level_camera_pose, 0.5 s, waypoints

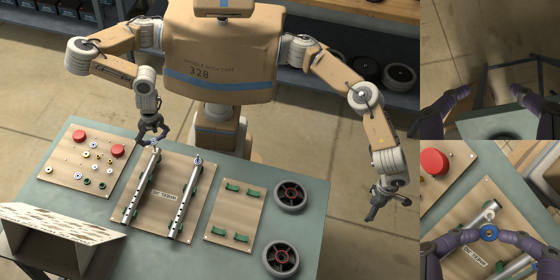R -191 1230 890, 0 100 0, 88 0 47, 21, tips 0 -21 130, 0 17 131. L 556 1263 637, 0 100 0, -46 0 -89, 56, tips 0 37 146, 0 -36 147. Base. Camera 1344, 1 81 59, 100 -1 0
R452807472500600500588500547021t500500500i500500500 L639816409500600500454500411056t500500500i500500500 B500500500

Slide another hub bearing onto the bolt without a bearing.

R452816473500600500588500547007t500505498i500493497 L639816409500600500454500411057
